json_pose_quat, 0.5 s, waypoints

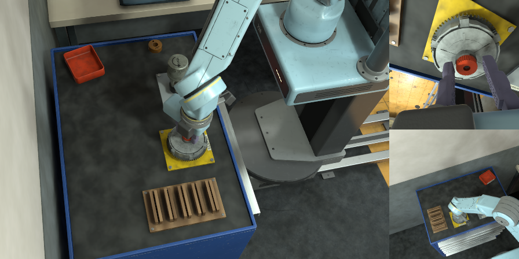R 479 319 65, 0 1 -100, 60 -80 0, 34. Camera 653 800 935, -18 -49 -85, -97 23 7
{"arm": {"position": [0.479, 0.319, 0.065], "rotation": [0.003, -0.948, -0.318, -0.003], "gripper": 0.034}}

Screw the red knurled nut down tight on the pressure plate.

{"arm": {"position": [0.473, 0.304, 0.064], "rotation": [0.002, -0.629, -0.778, -0.005]}}
